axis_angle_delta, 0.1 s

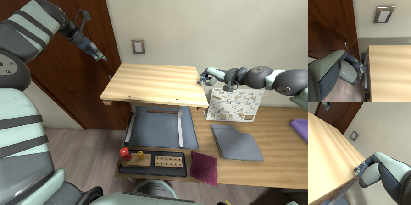R 552 -172 521, 23 41 -88, 81 42 41, 0, tips 18 37 67, 14 43 105, 5 37 62, -8 34 56. L 603 298 589, -13 -67 -73, -77 -40 50, 0, tips 17 -37 68, 14 -40 104, 5 -37 62, -8 -34 55. Base. Head 6 48. Camera 131 8 822, 67 6 -74, 10 -100 0

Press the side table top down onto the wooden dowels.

right position: 0.1 0.0 -0.6; rotation: -0.41 0.90 -0.13 0.6; thumb: -0.1 0.0 0.0; index: -0.1 0.5 0.1; middle: 0.0 0.0 0.0; ring: 0.0 0.0 0.0
left position: 1.8 -0.6 0.2; rotation: 0.48 -0.69 -0.54 12.1; thumb: 0.0 0.1 0.0; index: 0.0 0.0 0.0; middle: 0.0 0.0 0.0; ring: 0.0 0.0 0.1
base: 0.0 0.0 0.0
